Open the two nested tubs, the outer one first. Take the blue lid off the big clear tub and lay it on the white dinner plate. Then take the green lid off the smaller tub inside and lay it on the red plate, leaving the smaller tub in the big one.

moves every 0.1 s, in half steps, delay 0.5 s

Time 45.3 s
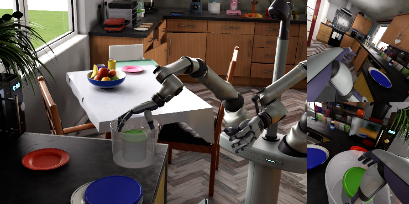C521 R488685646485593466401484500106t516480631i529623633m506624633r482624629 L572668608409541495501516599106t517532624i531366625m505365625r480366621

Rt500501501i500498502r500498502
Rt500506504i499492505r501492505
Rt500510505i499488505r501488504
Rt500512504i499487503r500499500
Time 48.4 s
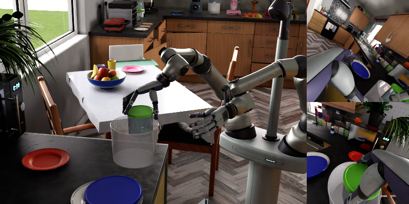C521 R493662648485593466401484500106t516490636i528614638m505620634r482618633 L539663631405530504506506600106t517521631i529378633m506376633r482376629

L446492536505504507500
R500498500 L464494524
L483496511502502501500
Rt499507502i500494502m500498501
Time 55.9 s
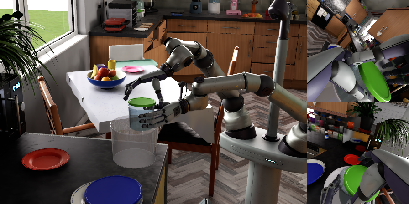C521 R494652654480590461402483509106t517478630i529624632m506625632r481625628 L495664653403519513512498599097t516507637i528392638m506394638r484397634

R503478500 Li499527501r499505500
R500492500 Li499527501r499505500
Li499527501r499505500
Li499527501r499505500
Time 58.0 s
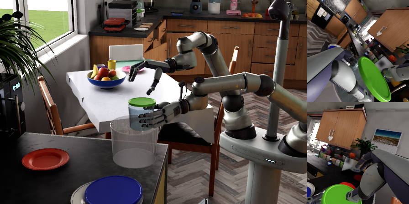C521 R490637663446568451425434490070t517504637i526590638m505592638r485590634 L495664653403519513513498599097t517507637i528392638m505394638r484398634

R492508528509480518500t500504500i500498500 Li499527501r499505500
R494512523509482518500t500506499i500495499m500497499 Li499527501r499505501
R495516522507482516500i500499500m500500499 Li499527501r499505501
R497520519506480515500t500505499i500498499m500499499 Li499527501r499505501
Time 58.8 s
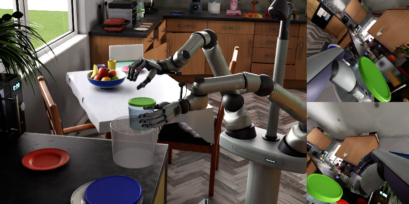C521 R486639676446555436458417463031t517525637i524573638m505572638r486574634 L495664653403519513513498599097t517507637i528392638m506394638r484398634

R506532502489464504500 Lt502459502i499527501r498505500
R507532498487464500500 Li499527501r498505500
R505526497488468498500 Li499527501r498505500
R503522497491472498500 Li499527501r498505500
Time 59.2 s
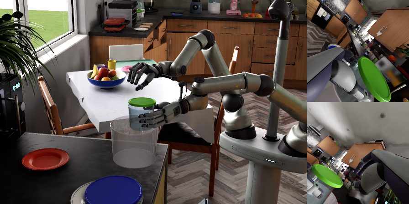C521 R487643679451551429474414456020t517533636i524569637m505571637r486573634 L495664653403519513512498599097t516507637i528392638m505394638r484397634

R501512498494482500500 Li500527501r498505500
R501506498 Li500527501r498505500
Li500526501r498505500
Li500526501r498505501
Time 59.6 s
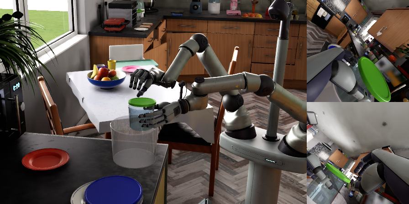C521 R489650679470544415487410458025t516531636i524572638m505573638r486573634 L495664653403519513512498599097t516507637i528392638m505394638r484397634

Li500526501r498505501
R500502494 Li500527501r498505501
R501506483 Li500527501r498504500
R502508476 Li500527501r498504500
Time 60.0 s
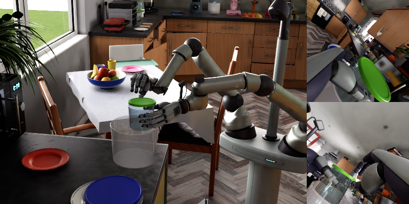C521 R490653678482541410493409460025t516531637i524572638m506573638r486573634 L495664653403519513512498599097t516507637i528392638m505394638r484397634

R501508474 Li500527501r498504500
R499506473 Li500527501r498505500
R498504475 Li500527501r498505500
R495500481 Lt503459502i500527501r498505500
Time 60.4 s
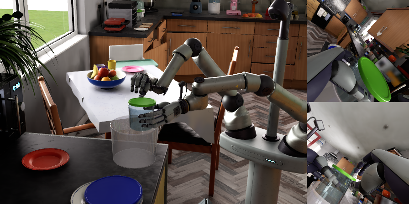C521 R490653678482541410493409460025t516531637i524572638m505573638r486573634 L495664653403519513512498599097t516507637i528392638m506394638r484397634

R497500482i500499500m500499500r500499500 Li500527501r498505500
R499498486t500505500i500495500m500495500r500495500 Li500527501r498505500
R500496494 Li500527501r498505500
R500496500i499495500m500495500r500495500 Lt501459502i500527501r498505500
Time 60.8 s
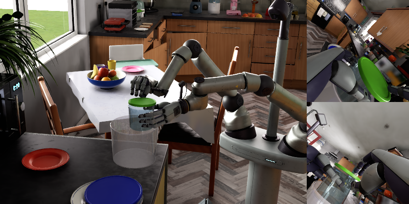C521 R490655672482541410493409460025t516531637i524572638m506573638r486573634 L495664653403519513512498599097t516507637i528392638m505394638r484397634

Rt500504500i499495500m500495500r500495500 Li500527501r498505500
Rt500503500i500495500m500495500r500495500 Li500527501r498505500
Rt500503500i499494500m500495500r500495500 Li500527501r498505501
Rt500499500i500500499m500498500r500495500 Li500527501r498505501
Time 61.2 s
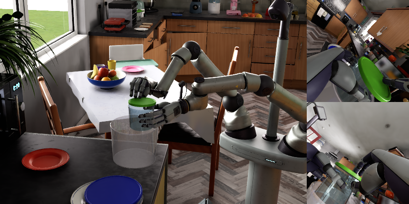C521 R490655668482541410493409460023t516531637i524571638m505571638r486572634 L495664653403519513512498599097t517507637i528392638m506394638r484398634

Rt501506498i500496498m500499499r500495500 Li500527501r498505501
Rt501512496i499493497m500498498 Li500526501r498504500
Rt502516495i499490497m500496498 Li500526501r498504500
R500500500r500497499 Li500527501r498504500
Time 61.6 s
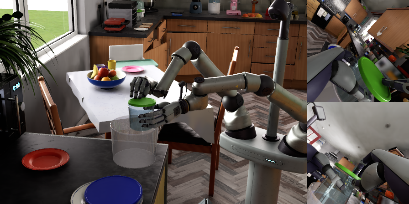C521 R490654668482541410493409460012t516536637i524565638m505565638r487565634 L495664653403519513512498599097t517507637i528392638m506394638r484398633

R500492500t501512497m500495498r500496498 Li500527501r498505500
R498482499i499490497r500495498 Li500527501r498505500
R495472496m500495498 Li500527501r498505500
R487468494499502502500i499491497 Li500527501r498505500
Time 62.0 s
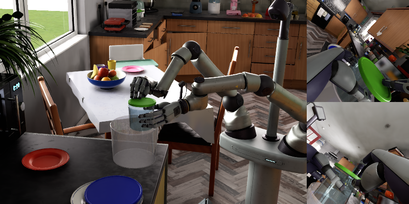C521 R490654668482540410493409460010t517538636i524564638m506564638r487561634 L495664653403520513512498599097t516507637i528392638m506394638r484397634

R472468490496506505500t502509497m500496498 Li500527501r498505501
R460470485494510510500t502508497i499492497m500496498r500497499 L498500499i500527501r498505501
R462472486494510510500m500497499r500497499 Li500527501r498505501
R469480490495508506500 Li500527501r498504500
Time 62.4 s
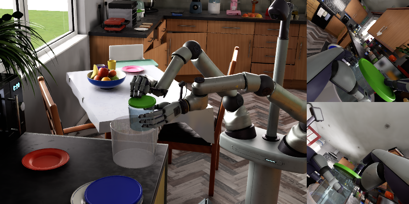C521 R489652668482540410493409460004t516542635i523562638m505563637r487560634 L495664653403520513512498599097t516507637i528392638m506394638r484397634

R481488495496506505500 Li500527501r497504500
Li500527501r497504500
Li500527501r497504500
R500500500 Li500527501r497504500
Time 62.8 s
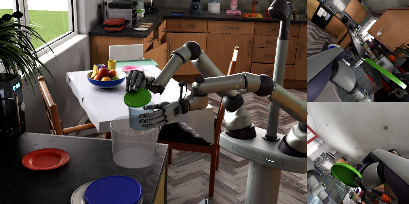C521 R484645666477537410495407463000t516544635i523560637m506560636r488558633 L495664653403519513512498599097t517507637i528392638m506394638r484397634

Li500527501r497505500
R490502499500502500500t501510497i499490497m500497499 Li500527501r497505500
R477504499501506498500r500497499 Li500527501r497505500
R457506498503512497500i499490496 Li500527501r497505500
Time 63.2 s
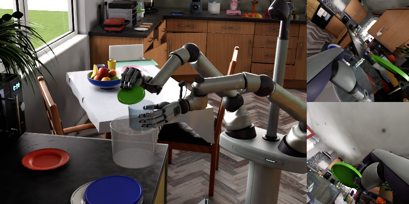C521 R479642664472534410497406465000t517544635i523560637m505560637r488557633 L495664653403519513512498599097t517507637i528392638m506394638r484397634

R436508498503520497500t501512496i499489496m500496498 Li500527501r497505500
R416512497505526497500 Li500527501r497505501
R407514495505530497500 Li500527501r497505501
R403516494505532497500 Li500527501r497505501
R403518494505532497500 Li500527501r497504500
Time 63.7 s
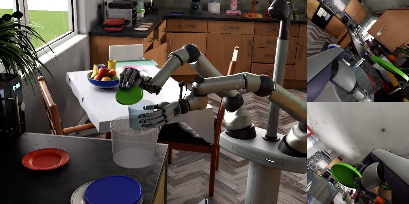C521 R477643664470535411496406465000t517544635i523560638m505559637r488557633 L495664653403519513512498599097t517507637i528392638m505394638r484397634

R404526496507530495500 Li500527501r497504500
R409538494505530497500 Li500527501r497504500
R417550493505530497500 Li500527501r497504500
R428562489505526497500 Li500527501r497504500
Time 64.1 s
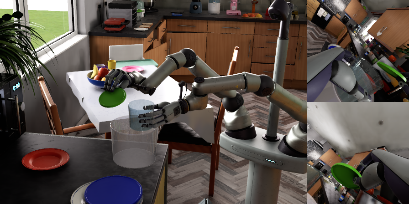C521 R459645664456539419487408463000t517544635i523559638m506559637r488556633 L495664653403519512512498599097t517507637i528392638m505394638r484397634

R445570488504520498500 Li500527501r497505500
R456582487503518500500 Li500527501r497505500
R471586488501514498500 Li501527501r497505500
R479592488501512498500 Li501527501r497505500
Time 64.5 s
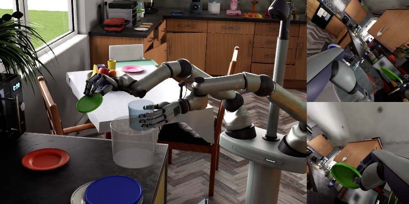C521 R438651663441544432476410463000t517544635i523559638m505559637r488556633 L495664653403519512512498599097t517507637i528392638m506394638r484397634

R482590487503510500500 Li501527501r497505500
R485584487503508500500 Li501527501r497505501
R488570493501508498500 Li501527501r497505501
R492554494501506498500 Li501527501r497505501
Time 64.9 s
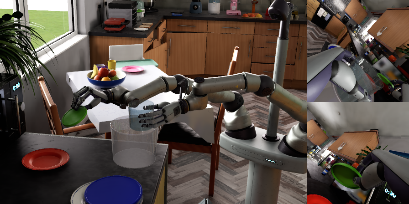C521 R424666661432547443468412465000t517544635i523559638m506559637r488556633 L495664653403519512512498599097t517507637i528392638m505394638r484397634

R494538495503502497500 Li501527501r497504500
R494534495503502497500 Li501527501r497504500
R497528497501502498500 Li501527501r497504500
R500524497 Li501527501r497504500
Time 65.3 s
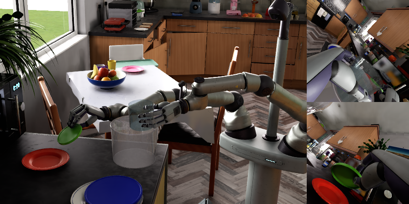C521 R420685659429548449465413466000t517544635i523559638m506559637r488556633 L495664653403519513512498599097t517507637i528392638m505394638r484397634

R502510501 Li501527501r497505500
R507506504500498500500 Li501527501r497505500
R514500512 Li501527501r497505500
R517500517501498498500 Li501527501r497505500
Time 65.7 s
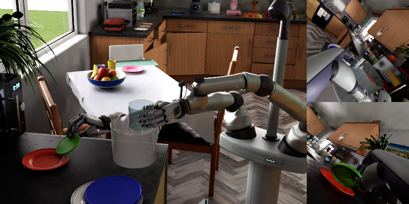C521 R418695658429550451462414466000t517544635i523559638m506559637r488556633 L495664653403519513512498599097t517507637i528392638m505394638r484397634

R518502513 Li501527501r497505500
R517498514 Lt501460502i501527501r497505501
R517500511500498500500 Li501527501r497505501
R515500513 Li501527501r497505501
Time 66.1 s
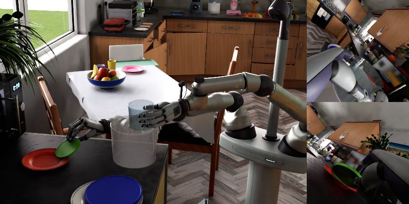C521 R419699657429551451462414466000t516544635i523559638m506559637r488556633 L495664653403519513512498599097t517507637i528392638m506394638r484397634

R511500509501498498500 Li501527501r497504500
Li501527501r497504500
Li501527501r497504500
Rt501511496i499489495m500498499 Li501527501r497504500
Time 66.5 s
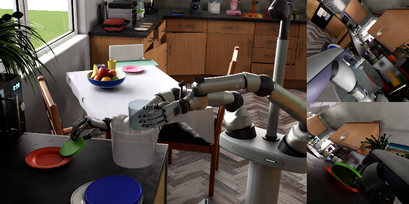C521 R423699661429551451462414465000t516544635i523559638m505559637r488556633 L495664653403519513513498599097t517507637i528392638m506394638r484397634

Li501527501r497504500
R497498503498500499500 Li501527501r497504500
R493492505494504498500 Li501527501r497505500
R482492506494504498500 Li501527501r497505500
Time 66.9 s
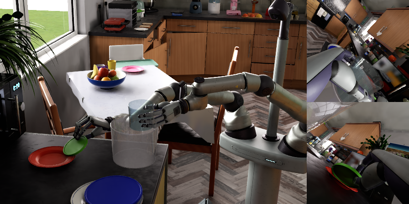C521 R425698663430551450463414464000t516544635i523559638m506559637r488556633 L495664653403519513512498599097t517507637i528392638m505394638r484397634

R470496501497502500500 Li501527501r497505500
R463502500 Li501526501r497505501
R467508499t501511497 Li501526501r497505501
R474508499t500505498i500495498m500499499r500499499 Li501526501r497505501
R486506498t500500499i500501500m500501500r500501500 Li501527501r496504500
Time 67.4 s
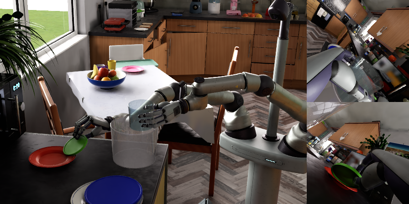C521 R425698663430551450462414467000t516544635i523559637m506559637r488556633 L495664653403519513512498599097t516507637i528392638m506394638r484397634

R494506498t500499500 Li501527501r496504500
R496510499 Li501527501r496504500
R498516499m500501500r500501500 Li501527501r496504500
R498514499500500500500 Li501527501r496504500
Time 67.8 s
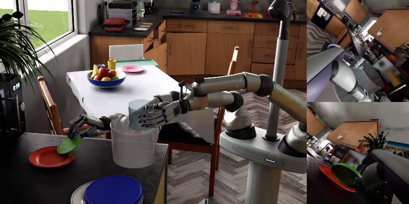C521 R418698663430550450461414468000t516544635i523559637m505559637r488556633 L495664653403519512512498599097t517507637i528392638m506394638r484397634

R498514499501500498500t500494500i501507500m500507500r499508500 Li501527501r496504500
R500516500t500489501i501513500m500510501r498517501 Li501527501r496505500
R500512500501500498500t500491501i501509500m500506501r499511500 Li501527501r496505500
R500514500t500490501i501508500m500508501r499511500 Li501527501r496505500
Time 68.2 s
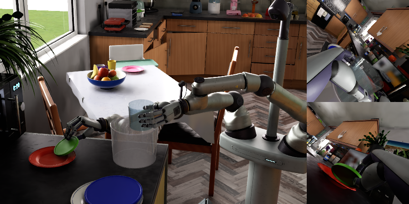C521 R415700663430550450461414468002t516542636i523561638m506560637r488557633 L495664653403519513512498599097t516507637i528392638m506394638r484397634

R500510500501500498500i500505500m500507500r499506500 Li501527501r496505501
Rm500507500 Li501527501r496505501
Rr500502500 Li501527501r496505501
Li501527501r496504500
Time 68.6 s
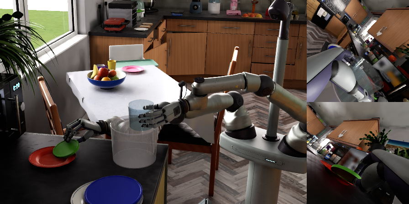C521 R415703663430551450461414467013t516537636i524567638m505566637r487565634 L495664653403519513512498599097t516507637i528392638m505394638r484397634

Li501527501r496504500
R504498498497500497500 Li501527501r496504500
R513494503494502498500 Li501527501r496504500
R525488513496504499500 Li502527501r496504500
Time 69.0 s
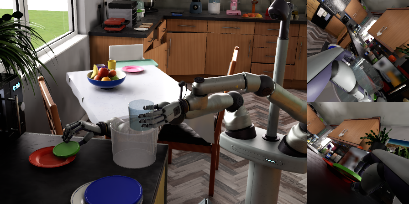C521 R415705663430552451460415467031t516528637i525575638m505575638r486576634 L495664653403519513512498599097t517507637i528392638m506394638r484397634

R537490521t500502500m500499500 Li502527501r496505500
R539486519t501503500i500499500r500497500 Lt500460502i502527501r496505500
R529478512t501508498i500496499m500497499r501494500 Li502527501r496505500
R513480500t500504500i500495500m500495500r500495500 Li502527501r496505501
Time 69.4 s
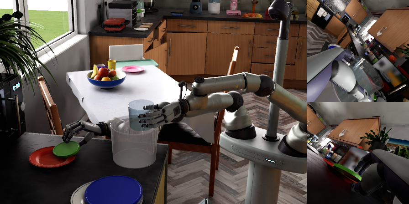C521 R416705663431552450459415468033t516527637i525576638m506576638r486577634 L495664653403519513512498599097t516507637i528392638m506394638r484397634

R499492492m500495500r500497500 Lt501460502i502527501r496505501
R490502487500500500500t500501501i500497501m500496501r500496500 Li502526501r496505501
R486506483499500502500t500503500i500496500m500496500 Li502526501r496504500
R484508482497500503500t500504499i500497499m500498499 Li502526501r496504500
